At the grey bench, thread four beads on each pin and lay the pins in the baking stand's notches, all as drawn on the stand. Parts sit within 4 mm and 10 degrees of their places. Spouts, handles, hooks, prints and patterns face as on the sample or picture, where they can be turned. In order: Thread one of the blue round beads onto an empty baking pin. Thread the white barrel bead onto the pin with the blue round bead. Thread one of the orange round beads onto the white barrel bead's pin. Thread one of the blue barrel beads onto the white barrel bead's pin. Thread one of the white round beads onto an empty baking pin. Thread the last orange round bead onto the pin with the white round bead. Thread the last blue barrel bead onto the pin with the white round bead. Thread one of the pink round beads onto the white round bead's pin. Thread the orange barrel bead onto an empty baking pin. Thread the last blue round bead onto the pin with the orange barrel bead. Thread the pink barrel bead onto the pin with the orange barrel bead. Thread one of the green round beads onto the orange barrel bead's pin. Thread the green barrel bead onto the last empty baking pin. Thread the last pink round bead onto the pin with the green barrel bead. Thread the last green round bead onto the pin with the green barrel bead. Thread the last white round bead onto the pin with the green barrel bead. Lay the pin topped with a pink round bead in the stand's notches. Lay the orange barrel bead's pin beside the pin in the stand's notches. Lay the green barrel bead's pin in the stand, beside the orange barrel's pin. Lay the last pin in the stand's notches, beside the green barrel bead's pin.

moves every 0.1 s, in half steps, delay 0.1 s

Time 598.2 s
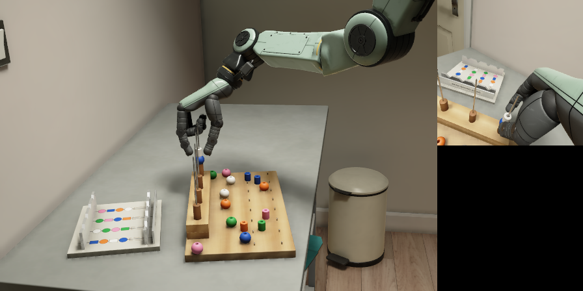C519 R482603548495595469400497505010t520535648i521577650m508552585r487549576e569536505

R506488534504486500500t500497500i499503500m500500503r500500503
R514488544504478500500m500500503
R529492538504470500500
R545504517506468501500
R562518490507468499500
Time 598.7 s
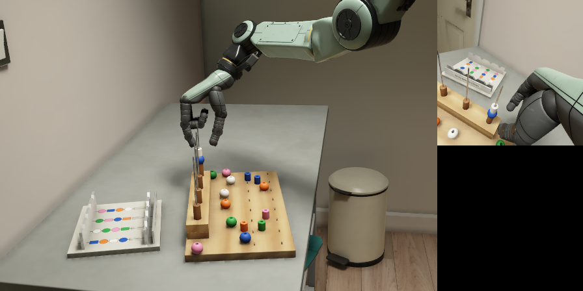C519 R487601558501596472401496485015t519532648i520580650m508552589r487549579e566530515

R573528468507466499500
R578532457506466501500
R580536454506468501500
R575538454507468499500
R565538456505470498500
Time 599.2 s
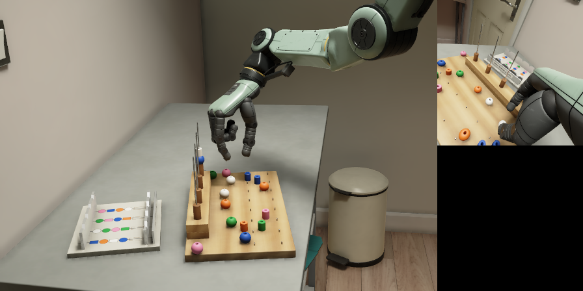C519 R510610547507598482412498452015t519532648i520580650m508552590r487549579e575537506

R549534461504476497500
R532528471503482499500
R516520481503490499500
R506510492501496498500
hold
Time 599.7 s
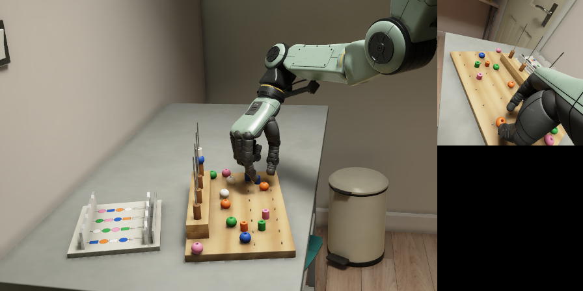C519 R518617541510598486420500440015t519532648i520580650m508552590r487549579e578540501

hold
hold
R500506500
R500514500
R500520500
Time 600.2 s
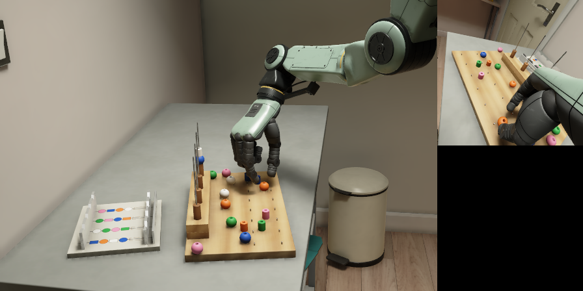C519 R518618541511598486420500440015t519532648i520580650m508552590r487549579e578540502

R500522500t500502500i500497500
R500520500t500505500i501494500
R498516499i501493500
R498508499t500504500i501493500
R500502500t500504500i501494500
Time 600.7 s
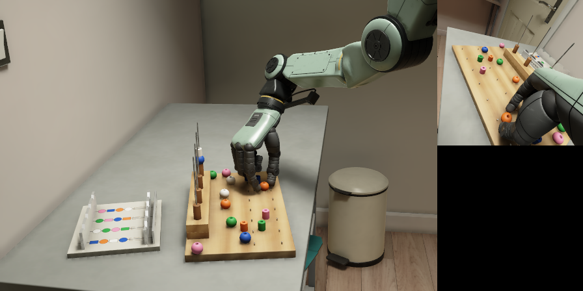C519 R518623541511598486420500440008t520536649i521575651m508552590r487549579e577539503

Rt500501500i500497499
Rt501504499i501493498m500500498r500500499
Rt501508497i502490496m500499496r500500496
Rt501510497i502490496
R500500500t501511498i502489497m500500496r500500496
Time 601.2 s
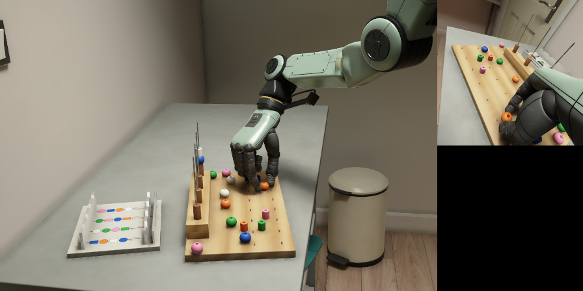C519 R518623541511598486420500440006t520537648i522572650m508551586r487549576e577539503

R500484500t501510498m500500496r500500497
R498464499m500500496r500500497
R491438500500504500500t501511497m500500496r500500497
R480416504500508500500i501490497m500500496r500501497
R465410508500514500500
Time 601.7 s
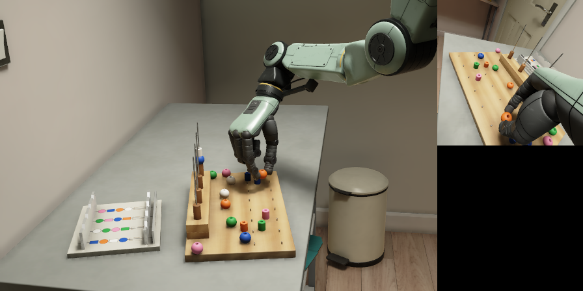C519 R516610541510599486418500443006t520537649i522572650m508552580r487549571e579541500

R450416512498518499500m500500497r500501497
R436424514498524499500
R428432517499528502500t501510497m500501498r500501498
R423436517499530502500
R424436515500530500500m500502499r499502499
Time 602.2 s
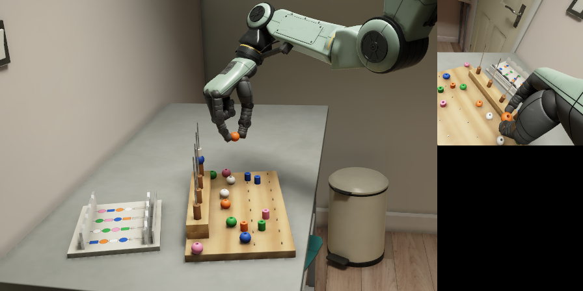C519 R496588545506598483406500466006t520537648i522572650m508553577r487551568e573538502

R431444514500526500500
R439456513499522502500
R453480511499514502500
R468500507i501491497m500500499
R483504503t502509498i501492498
